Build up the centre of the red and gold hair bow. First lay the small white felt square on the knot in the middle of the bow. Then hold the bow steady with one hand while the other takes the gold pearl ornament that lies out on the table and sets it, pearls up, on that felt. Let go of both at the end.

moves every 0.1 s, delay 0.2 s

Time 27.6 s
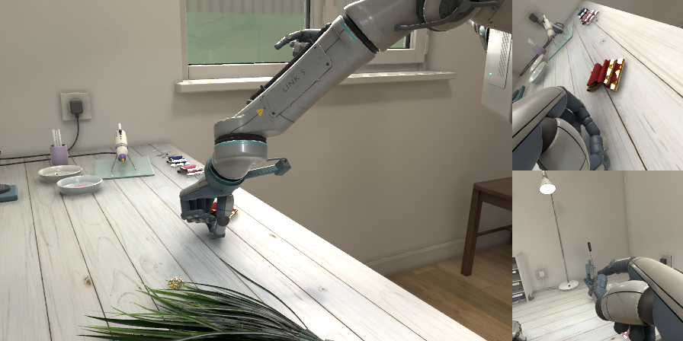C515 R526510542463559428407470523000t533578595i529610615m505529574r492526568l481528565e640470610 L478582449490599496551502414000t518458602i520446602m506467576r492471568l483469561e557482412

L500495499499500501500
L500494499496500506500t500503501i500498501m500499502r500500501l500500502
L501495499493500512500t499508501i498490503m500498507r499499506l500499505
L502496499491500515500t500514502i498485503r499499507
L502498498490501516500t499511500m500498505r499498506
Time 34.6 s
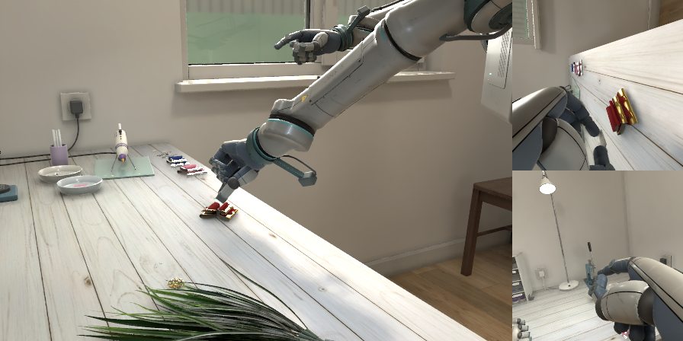C515 R526510542463559428407470523000t533578595i529610615m505529574r492526568l481528565e640470610 L480567465430571497504500400002t517471604i519443604m507466579r492470572l483469563e567485396

L500501515501515500500
L500501511501511500500
L501500507501507500500
L501500504
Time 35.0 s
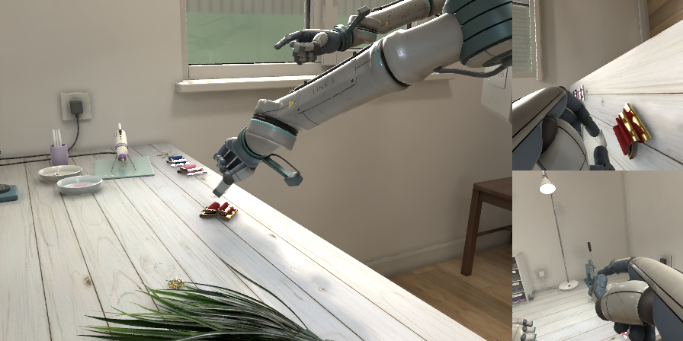C515 R526510542463559428407470523000t533578595i529610615m505529574r492526568l481528565e640470610 L480568473431571516478500402002t517471605i519443604m507466579r492470572l483469563e566496395

hold
hold
hold
L499505501499502498500
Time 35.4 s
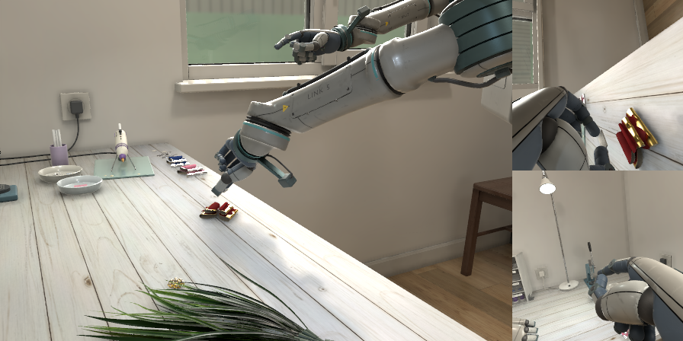C515 R526510542463559428407470523000t533578595i529610615m505529574r492526568l481528565e640470610 L480568475432571519474501403002t517471605i519443604m507466579r492470572l483469563e566497396

L498510502499503497500
L498512503499503497500
L498511503499503497500
L499510501
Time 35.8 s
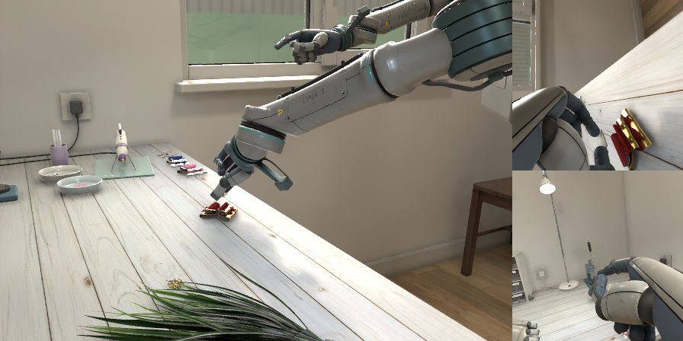C515 R526510542463559428407470523000t533578595i529610615m505529574r492526568l481528565e640470610 L480571475435573520471501404002t517471605i519443604m507466579r492470572l483469563e565498397

L500507500
L500505500
L499502500500501500500
L500501500
